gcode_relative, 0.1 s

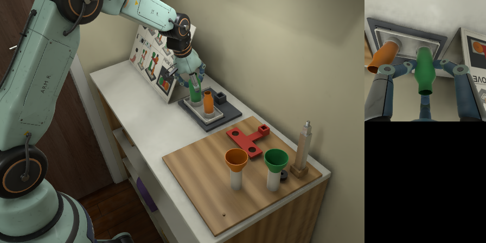R 540 213 101, 24 9 -97, 26 95 15, 37, tips 0 -27 146, 23 13 146, -22 13 145. Base. Camera 115 -603 714, 31 70 -65, 87 -48 -11

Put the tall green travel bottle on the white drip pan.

G91 G1 X0.0 Y0.0 Z0.0 A0.0 B0.0 C0.0 S39.4
M100 (thumb) 0.0 -3.2 0.0
M100 (index) 3.1 1.2 0.1
M100 (middle) -3.2 1.1 0.1
